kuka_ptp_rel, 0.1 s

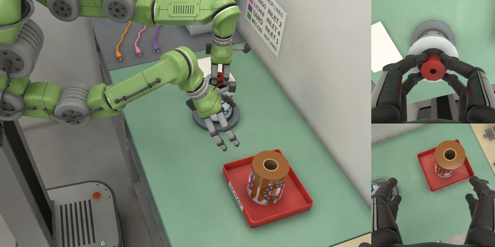R joints 14 -21 88 57 144 111 -125, 586 -326 239, 52 -13 -84, -25 -97 0, 126, tips 19 -71 146, 18 72 146, -18 72 146, -18 -72 146. L joints -25 57 26 15 139 121 -122, 644 -67 177, 0 0 -100, -27 -96 0, 19, tips 19 18 145, 18 -17 145, -18 -19 145, -18 19 145. Torso joints 799. Base. Camera 271 -1090 1128, 17 66 -73, 97 -24 0

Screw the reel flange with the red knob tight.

L: PTP_REL {A1 0.00, A2 0.57, A3 -0.14, A4 -0.94, A5 0.45, A6 -0.82, A7 -4.84}
L: GRIP(4.0)
